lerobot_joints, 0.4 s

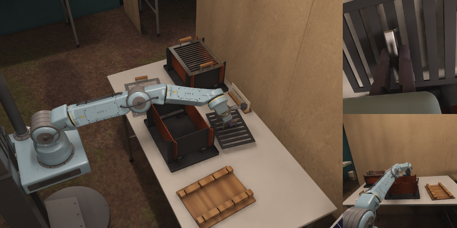R joints 9 75 -26 30 -130 -63 1, 842 -202 73, 43 -7 -90, -16 -99 0, 12. Torso joints 473. Base. Camera 161 -1140 1300, 27 65 -72, 91 -40 -2
{"j1.pos": 9.4, "j2.pos": 74.8, "j3.pos": -26.3, "j4.pos": 29.6, "j5.pos": -130.1, "j6.pos": -62.8, "j7.pos": 0.7, "grip.pos": 16, "t1.pos": 472.7, "forward.pos": 0.0, "left.pos": 0.0, "turn_left.pos": 0.0}

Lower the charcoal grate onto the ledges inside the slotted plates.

{"j1.pos": 7.1, "j2.pos": 66.6, "j3.pos": -24.2, "j4.pos": 32.4, "j5.pos": -129.5, "j6.pos": -69.4, "j7.pos": -1.8, "grip.pos": 0, "t1.pos": 472.7, "forward.pos": 0.1, "left.pos": 0.0, "turn_left.pos": 0.0}
